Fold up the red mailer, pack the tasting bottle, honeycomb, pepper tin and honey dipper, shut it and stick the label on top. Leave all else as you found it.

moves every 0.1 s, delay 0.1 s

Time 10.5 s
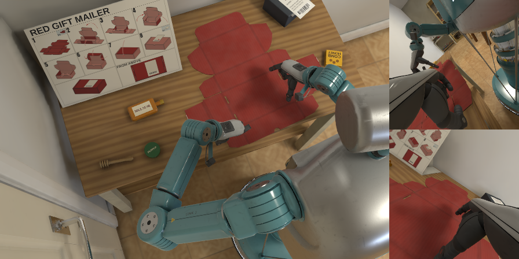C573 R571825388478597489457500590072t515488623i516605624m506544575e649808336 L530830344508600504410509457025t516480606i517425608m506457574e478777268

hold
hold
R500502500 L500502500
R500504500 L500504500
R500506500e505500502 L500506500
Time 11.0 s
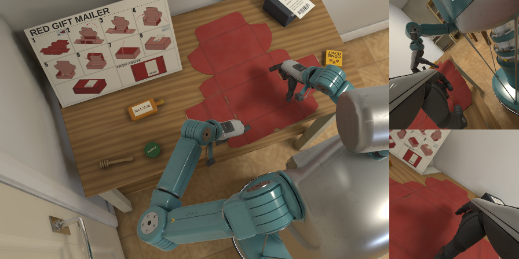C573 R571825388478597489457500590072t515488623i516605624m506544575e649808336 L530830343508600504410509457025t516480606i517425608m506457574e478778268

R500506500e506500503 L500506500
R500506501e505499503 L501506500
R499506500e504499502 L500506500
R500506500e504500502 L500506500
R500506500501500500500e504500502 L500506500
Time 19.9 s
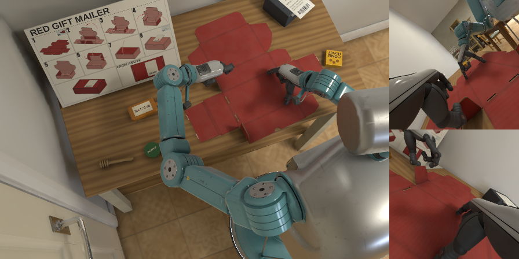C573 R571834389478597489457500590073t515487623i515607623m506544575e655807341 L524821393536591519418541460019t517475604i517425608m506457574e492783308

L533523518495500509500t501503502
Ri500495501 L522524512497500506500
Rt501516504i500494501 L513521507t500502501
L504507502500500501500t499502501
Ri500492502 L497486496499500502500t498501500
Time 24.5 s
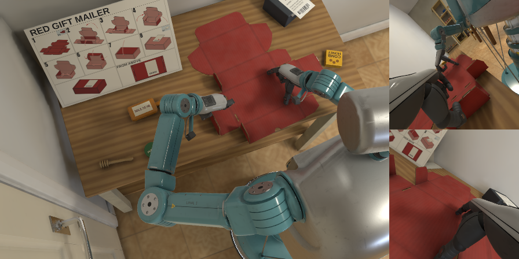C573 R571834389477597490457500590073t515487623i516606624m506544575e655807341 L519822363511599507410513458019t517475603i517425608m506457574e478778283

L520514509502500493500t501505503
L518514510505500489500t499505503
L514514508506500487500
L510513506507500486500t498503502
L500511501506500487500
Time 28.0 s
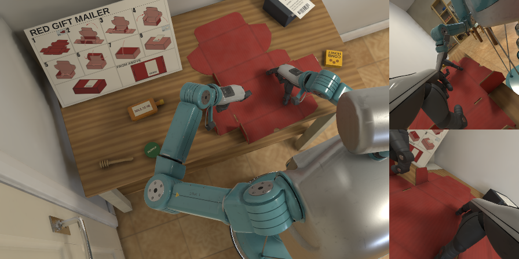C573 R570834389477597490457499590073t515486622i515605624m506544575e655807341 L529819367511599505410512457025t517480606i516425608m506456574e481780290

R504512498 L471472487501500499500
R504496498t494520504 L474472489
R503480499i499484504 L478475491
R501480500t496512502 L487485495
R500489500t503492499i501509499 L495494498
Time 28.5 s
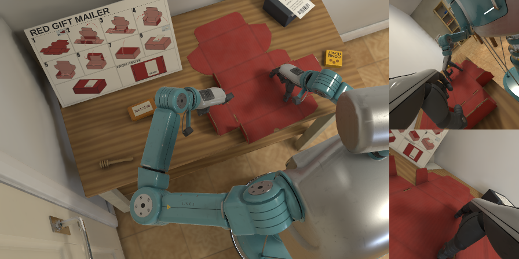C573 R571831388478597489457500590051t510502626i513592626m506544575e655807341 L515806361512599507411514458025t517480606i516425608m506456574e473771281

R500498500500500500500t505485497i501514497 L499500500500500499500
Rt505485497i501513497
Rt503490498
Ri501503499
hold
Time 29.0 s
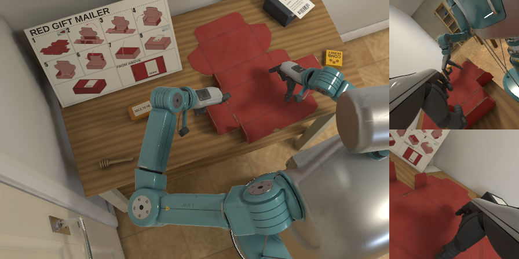C573 R570828388478597490457500590069t515490624i515604624m506544575e654807342 L513804360513599507411515458025t517480606i516425608m506456574e473770280

R500504500 L500504500500500499500
R499513500 L500517500503500493500
R499521500 L500531500506500488500
R499524500 L500538500506500487500
R500521500 L500538501505500490500
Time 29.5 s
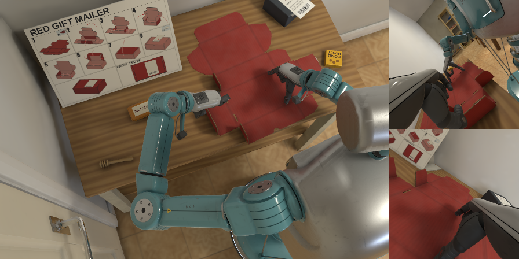C573 R570832388478597490457500590071t515488623i515603624m506544575e654807340 L514810360522597511412524459025t517480606i516425608m506456574e475773278

R501516499 L502534502503500494500
Ri500504499 L506528504500500499500e507510504
R501516498t500503501i500505498 L515515509498500503500
L523505513498500506500
Rt500504501i500505498 L527503514498500505500
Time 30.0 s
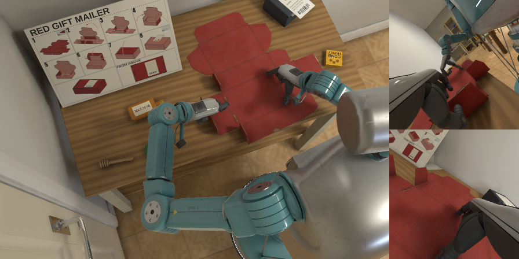C573 R570834389477597491457498590073t515486622i515603625m506544575e655807340 L517825362530594514415533460025t517480606i516425608m506456574e480780279

Ri499505498 L527507513
Rt499505502 L523511512501500497500
Rt499506502 L516513509503500493500
L503512502504500491500
Rt499506502 L490509497505500491500
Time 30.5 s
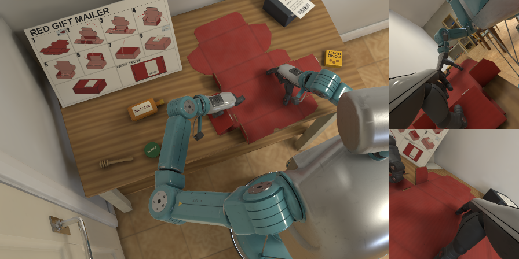C573 R570834389477597489457500590074t516486622i515606623m506544575e655807340 L530829368531594515415535460025t517481606i516425608m506456574e486786284

Rt499506502 L482508493504500492500
Rt499506502 L479509491502500495500t500501501
Rt499506502 L479509491499500501500
Rt499507502 L481509492496500507500
Ri500501499 L486509495494500512500
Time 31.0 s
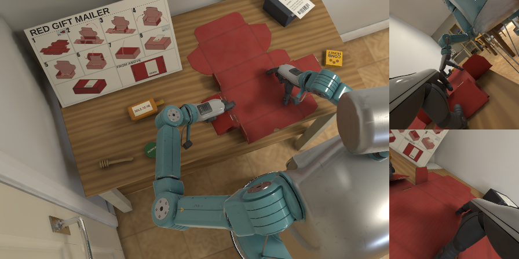C573 R570834389477597489457500590073t516486623i515606623m506544575e655807340 L522833364539590519418543462024t516480606i516425608m506456574e486787280

Rt498507502i499499500 L488510497493500514500i501507499
Ri499498500 L490510498494500514500i502512498
Ri499496501 L492509499495499511500i502516496
Rt496508502i498494502 L495508500496499507500i502519495
Ri498492503 L497507500t501501500i502522494
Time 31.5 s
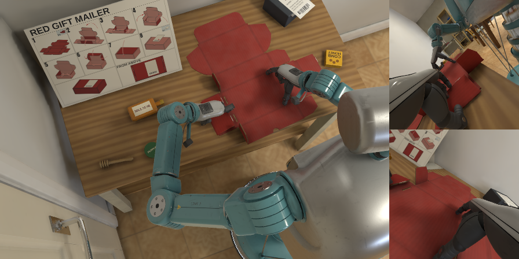C573 R570834389477597489457500590074t517486623i516606623m506544575e654807340 L519835363520597510412523459031t517480606i516412610m506456574e483783281

Ri498490503 L498507501i502524493
Rt495509502i498488503 L499507501499500502500i503525493
Ri498487503 L500508501t501498500i503525492
Ri498487503 L499508501499499502500i503524492
Rt495511503i499486503 L498508500i503524491
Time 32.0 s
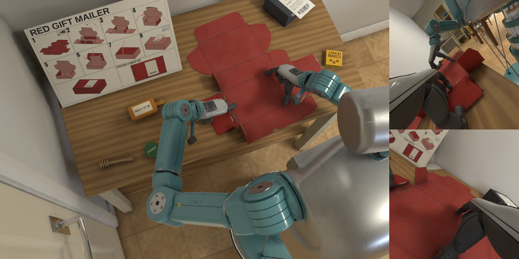C573 R569834389477597490457499590074t517485622i516605624m506544575e655807340 L521835363517598509411519459030t517482606i516419609m506456574e483783283

Rt495512503i499485503 Lt501498500
Li504522490
Rt494513503 Lt501497499
Rt494514503i498485503 Li504521490
hold
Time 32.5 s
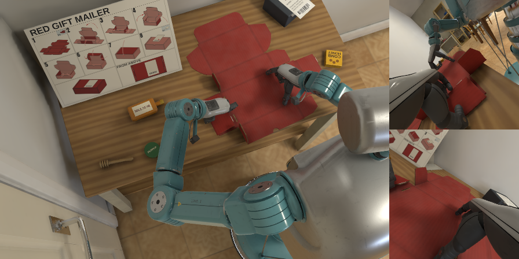C573 R569834389476597490457499590074t516485622i516604624m506544575e654807340 L522835364516598509411518459026t518481606i516424607m506456574e483784284

Rt494515503 Lt500499500i503521491
Rt494516503 Li503521491
Lt500500501
Rt493515503i498485503
Rt493514503
Rt493513502 Lt499501501i503520492
Rt492511502
Rt492510501
hold
Lt499501501
Rt491509501
Rt489509500 Li503519492
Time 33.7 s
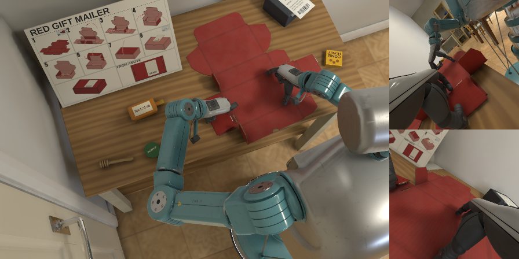C573 R569834388476597489457500590074t516486622i516606623m506544575e654807340 L523835364516598509411518459024t518480606i516426607m506456574e483784284

hold
Lt499502502
Rt491509501 Li503519493
Rt493508501
Rt495509501 Li503518493
Rt492509501i498485503
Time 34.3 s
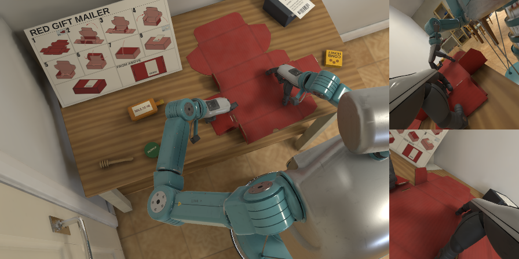C573 R569834389476597490458499591075t516484621i515605624m506544575e654807340 L523835364516598509411518459024t518480606i516426608m506456574e483784284

Rt494509502
Rt499508502
Rt497508502 Li503517492
Rt501508502 Lt498503502
Rt495508502
hold
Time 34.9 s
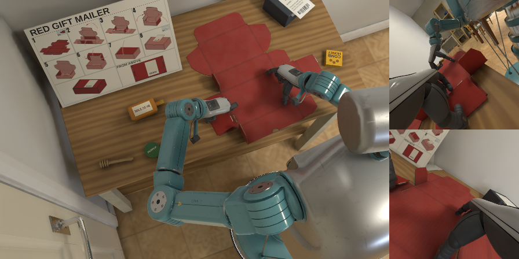C573 R569834389476597491457498590074t518485620i516604624m506544575e655807340 L522835364516598509411518458024t518480606i516427608m506456574e483784284

hold
Li503516493
hold
hold
Ri497486503
Li502515493
Lt498504502
hold
Lt499504502
hold
hold
Li503514493
Lt499505502i502514493
Ri497486503
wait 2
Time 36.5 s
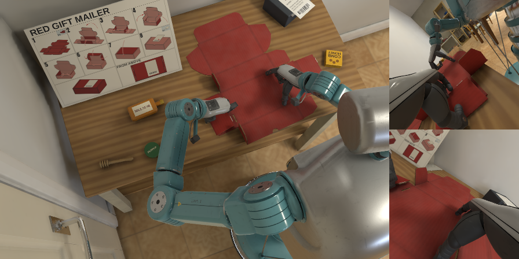C573 R569834389476597491457497590074t518485620i516604624m506544575e655807340 L522835364516598509411518458024t518480607i516426607m506456574e483784284

Lt499505501i502513493
hold
Lt499506501
Lt500506501i502513494
hold
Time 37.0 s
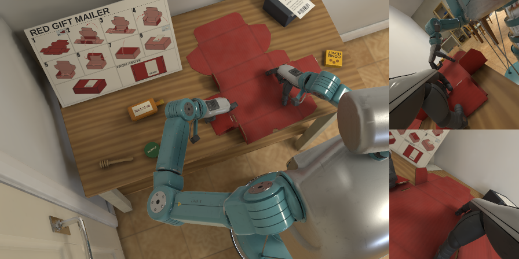C573 R569834389476597491457497590074t518485620i515604624m506544575e655807340 L522835364516598509411518458024t518480606i517426607m506456574e483784284

hold
L492501497499500499500t501506501
L491487497500500497500t502507501
Ri497486502 L486475495t501502500i502513495e487486492
L479469491t499497499
L471474487t498495499i500507499
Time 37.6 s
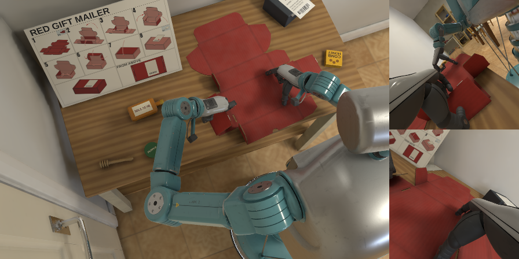C573 R569834389476597491457497590074t517484620i515603624m506544575e655807340 L520829364518598510411521459027t519486607i518431604m506456574e481781282

L466480485499500501500i499501501
L462491483t498498500i498492504
L459504482499500501500t499499500i498489505
Ri498486503 L466517485499500501500i498490504
Rt496509502 L479527491
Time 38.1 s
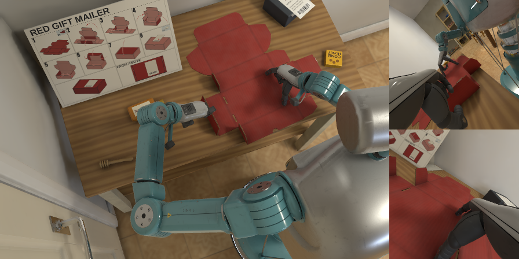C573 R569834389476597491457497590074t517484620i515604624m506544575e655807340 L500822354517598508411519458023t516481607i517429607m506456574e474772273

L497525499
L513517507500500500500
L524509512
L530506515
L531507516499500501500
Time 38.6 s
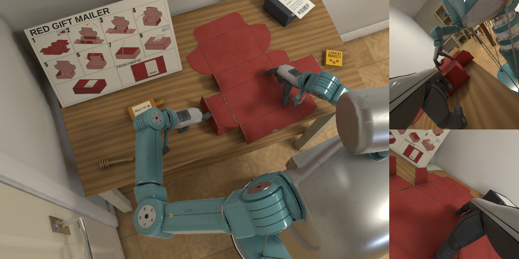C573 R569834389476597491457497590075t517484620i515604624m506544575e655807340 L502831355517598508411519458025t516481607i516426608m506456574e477776275

L529512515
Ri499486503 L524514512i500499500
L518514508501500499500
L512510506
L509506505
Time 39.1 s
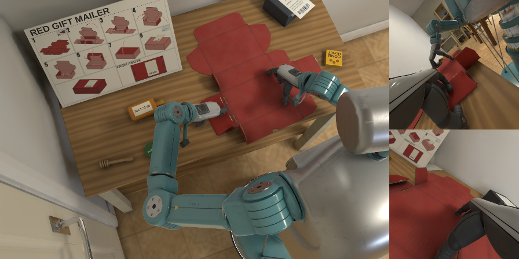C573 R569834389476597491457497590075t517484620i515604624m506544575e655807340 L515836361516598508411518458024t516481607i517427607m506456574e481782281

L508504505i499497501
L508503504499500501500
L507503503
hold
Li499497502
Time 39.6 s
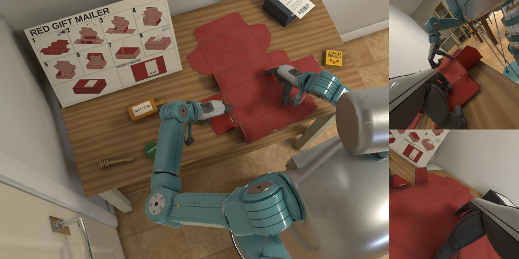C573 R569834389476597491457497590075t517484620i515604624m506544575e655807340 L518837363515598508411517458026t516482607i517426607m506456574e483783283

hold
hold
Lt500498499
Lt501497499
hold
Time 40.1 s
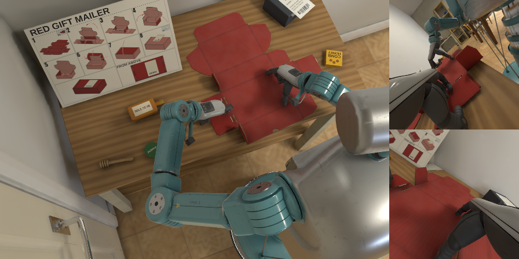C573 R569834389476597491457497590075t517484620i515604624m506544575e655807340 L518837363515598508411517458027t516482607i516425608m506456574e483783283

Li500499501
hold
Ri499486503 Lt502496499
hold
R504515498 L505502502499501501500t501496499
R504516498 L505498502497501506500
R504517498 L507492502495500509500t501495499
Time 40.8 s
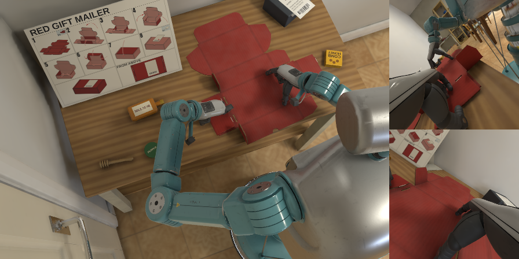C573 R569834389476597492457497590075t517484620i515604624m506544575e655807340 L518837363514599507410515459027t517482607i516425608m506456574e483783283

L509483504495500510500i499500500e493490512
Rt496509503 L513476506496500507500
L517474508499500500500t500494498
Rt498509503 L522476510502500494500i500501499
Rt496509503 L526480512503500493500t500493497
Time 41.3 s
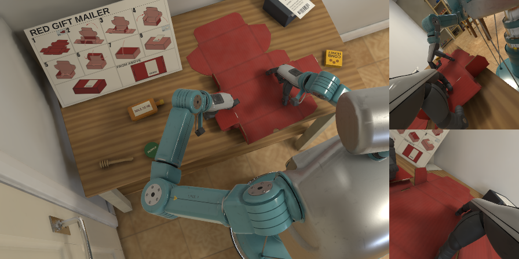C573 R569834389476597492457497590075t516484620i515603624m506544575e655807340 L522826365504600502409504458027t518482607i516425608m506456574e480779288

Rt501509503 L530487514502500495500
Rt496509502 L530495514
Rt496509502 L520498510
L497496499500500499500t501499500
L477494490500500498500t501500501
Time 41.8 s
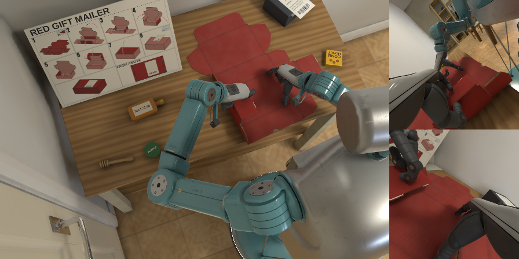C573 R569834389476597492457497590075t517484620i516603624m506544575e655807340 L534821370509599505410511458021t517477604i516425607m506456574e483782294

L467489486501500498500t501501501
L466483486t500502501
L468476487500500499500t499503501
R503511497 L471472488t498503501
R503494497 L474472489500500499500
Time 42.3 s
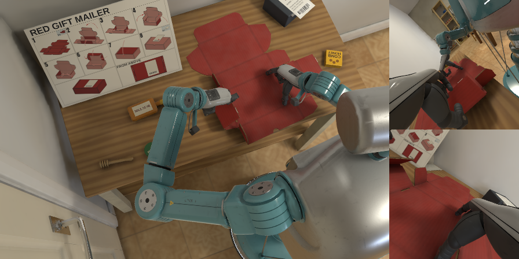C573 R569834389476597492457497590075t517484620i516603624m506544575e655807339 L519812363512599506410513458023t518479606i516426607m506456574e476775285

R503480498 L479477492500500499500
R502481499t501504502e498498508 L489486495
R500491500t501498501i501508498
Rt503496501i501514497
Rt500496500i501514497
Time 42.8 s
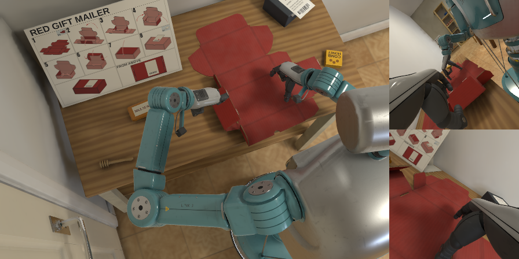C573 R570828388478597490457500590063t515491623i515595626m506544575e654807342 L512804360513599506410514458025t516480606i516426607m506456574e472769280

hold
hold
hold
L501501499
hold
hold
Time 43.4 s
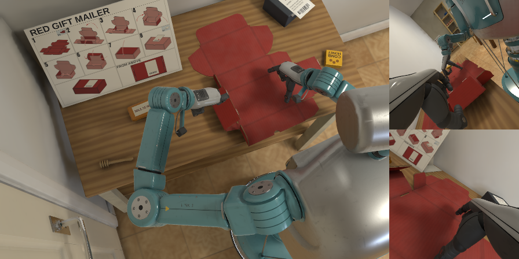C573 R570828388478597490457500590072t515488623i515606624m506544575e654807342 L512804359513599506410514458025t516480606i516426607m506456574e473769280

hold
R504500498501495500500t500504501i500491502 L503498502499495499500t499504501i499496501
R507499496502489500500t500509502i500485502 L507496503498489499500t499510509i499490509
R510497495503484500500t500511501i500484498 L510494505498484498500t499513514i499485517
R512497494503482500500t500512500i500488494 L512493505497482498500t498517516i500483516
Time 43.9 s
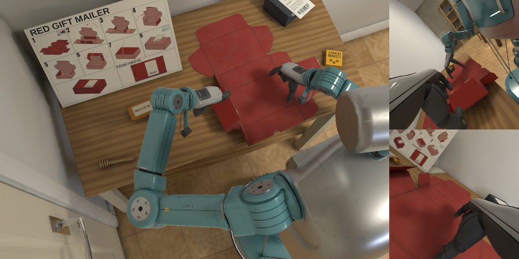C573 R572828387479597490448498586061t515493624i515594626m506544575e657806343 L514803360513599506415514449034t516486611i515419613m506456574e472769280

R513497494503481500500t500511496i500489486 L512492505497481497500t498518510i500487509
R513498494503480500500t500510491i501489485 L513492506497480497500t500517504i500486501
R512497494503480500500t501513483i501490488 L513493506497480497500t502512500
R512497494503480500500i501497494 L513494506497480497500t501507499i500493499
R513498494503480500500t500508490i500498498 L513496506497480497500
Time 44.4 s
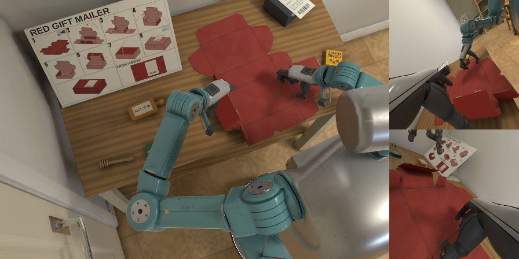C573 R579827384483598489422494563032t516513613i516576608m506544575e670801350 L520799363516599505438514423070t515511624i515396624m506456574e472769278

R513499493503480500500t499504499i500496499m500500499 L513499506497480498500
R513500493503481500500t500501499i500499500 L513501506496480498500
R512500493504481500500t500503499i500499500 L513502505496480497500
R512500494504480500500t501508497i501494499m500500498 L512502505497480497500
R513500494503480500500t501501499i500501501m500500501 L512503506497480497500
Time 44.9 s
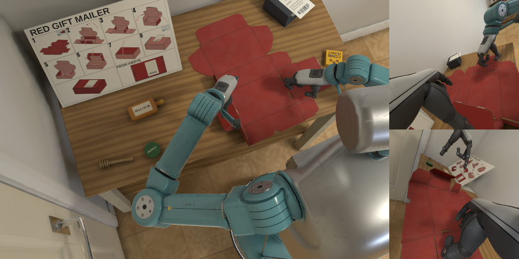C573 R585826380487599491405490531025t516519607i516574607m506544574e682793357 L527799366518598505470511405072t515512623i515395623m506456574e475773280

R513500494503481500500m500500501 L512505506497480498500
R513500493503481500500i499504501 L513507505497480498500
R513500493503480500500 L512511505497480497500
R513500493503480500500 L511514505497480497500
R512500493504480500500 L510516505497481498500
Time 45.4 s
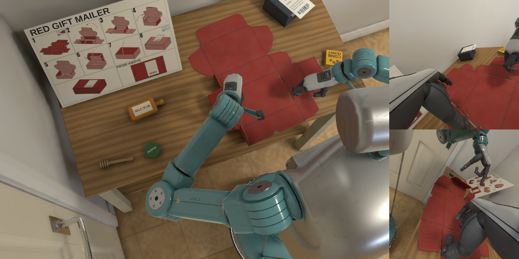C573 R592826377490599493401489496025t517519606i516574608m506544574e689785364 L533802369521598507506506400072t515512623i515395623m506456574e483783286

R512500494504481500500 L511517504498481498500
R512503494503481500500t499500500 L510519504498481498500
R511506494503483500500 L509523504498483498500
R509512495502487500500 L507533503498488499500
R506516497501492499500 L504542502499493500500e512510488
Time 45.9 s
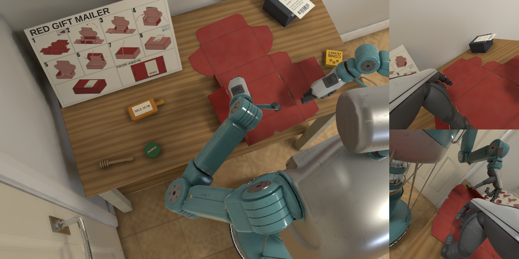C573 R598827374491600496407491464025t516519606i516574608m506544574e692780367 L538813372522597510537501407072t515512623i515395623m506456574e494793289

R502512499501496499500 L502543500500497500500
L500538499
L500523499
L500509500
hold
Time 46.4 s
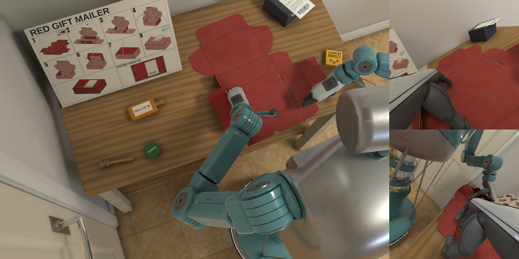C573 R599831374492600497409492458025t516519606i516574608m506544574e691780367 L539830372522597510541501409072t515512623i515395623m506456574e499797283

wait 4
L500499501
L500498501
hold
hold
hold
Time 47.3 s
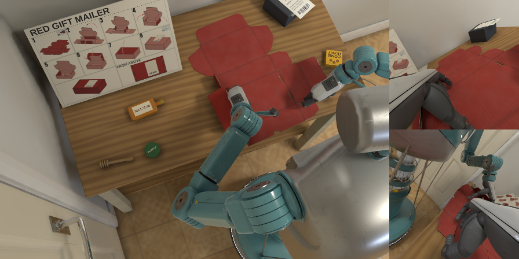C573 R599831374492600497409492459025t516519606i516574608m506544574e691780367 L539830372522597510541501409072t515512623i515395623m506456574e499797284

R500506500 L500508499
R500512500 L500516499
R500516499 L500521500
R500515499 L500519500
R498510499 L500515499
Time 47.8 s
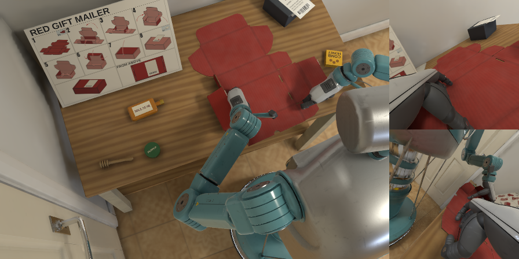C573 R599836373492600497409492459025t516519606i516574608m506544574e691782366 L539834372522597511541501409074t515515622i515395623m506456574e500797282

R496504499 L501515497t500496501
R495501499
R495500499t501500500 Lt500495502
R495500499 Lt500494502
R495499499499500502500
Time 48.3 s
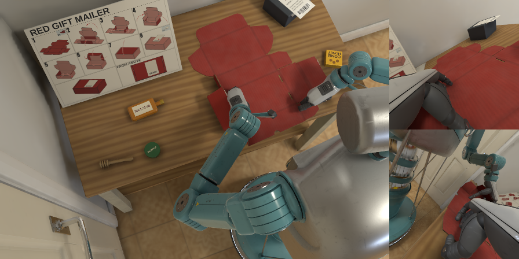C573 R598838373492600497409492459025t516519606i516574608m506544574e689783366 L539834373523597511541501409075t516515622i515395623m506456574e500797283

R497494499497500507500 Lt500493502i501499499
R498487500494500512500 Li501500500
R497482499493500515500t500502500 Lt500492503i501502501
R494479498493500515500t500502499 Lt499492503i500504502
R489477496493500515500t500503499 Lt499491503i500506502
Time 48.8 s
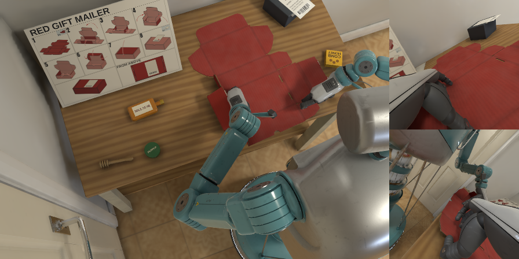C573 R596832372476597490412474460027t517517607i516574608m506544574e692782364 L539834372522597510541500409074t515515622i515395623m506456574e500797283

R484477494493500514500 Li501508502
R476482489496500509500t499504499 Lt500490503i501509503
R468490486498499503500t499504499 Li501510503
R460503482501499496500 Lt500489503i501511503
R457516482504500490500t499500501 Lt500489503i501512503
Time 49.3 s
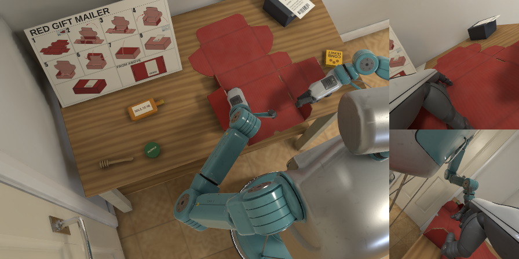C573 R586821367463592484417460462019t517525604i516574608m506544574e690784364 L539834372522597511541501409074t515515622i516395624m506456574e500797283

R461524484504500490500t499496502 Lt499488503i500513503
R470524488504500492500t500497501 Lt499486504i500513503
R482523492t499498501 Li500514503
R491515496t500498500 Lt499485504
R499497502500500499500 Lt499484504
